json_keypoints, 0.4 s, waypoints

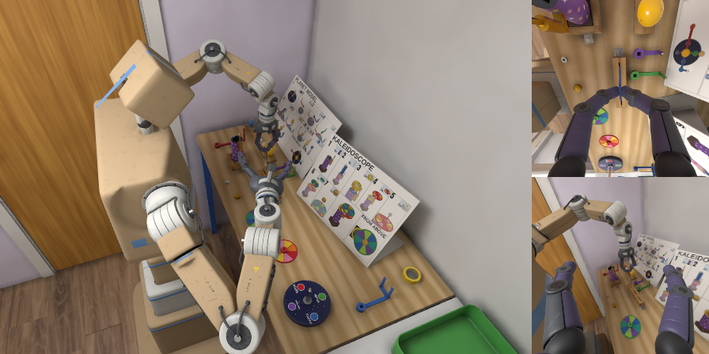R 324 -126 403, 33 94 -7, 92 -33 -21, 126, tips 0 -74 146, 0 74 147. L 449 184 167, 0 0 -100, 100 1 0, 0, tips 0 7 145, 0 -7 146. Base. Camera 37 -848 1098, 27 66 -70, 93 -35 2
{"right": {"points": [285.2, -239.1, 411.1, 257.3, -101.5, 417.8, 391.6, -150.5, 387.8], "thumb": [0.0, -74.4, 146.1], "index": [0.0, 73.6, 146.7]}, "left": {"points": [449.1, 183.7, 287.4, 459.2, 184.2, 167.4, 439.2, 184.0, 167.4], "thumb": [0.0, 7.2, 145.3], "index": [0.0, -6.8, 146.1]}, "base": [0.0, 0.0, 0.000]}

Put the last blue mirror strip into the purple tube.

{"right": {"points": [284.9, -239.2, 411.2, 257.1, -101.6, 417.8, 391.5, -150.6, 387.9]}, "left": {"points": [451.9, 206.1, 328.2, 461.4, 203.5, 208.2, 442.4, 209.7, 208.3], "thumb": [0.0, -4.9, 139.5], "index": [0.0, 10.7, 136.8]}, "base": [0.2, 0.0, 0.000]}
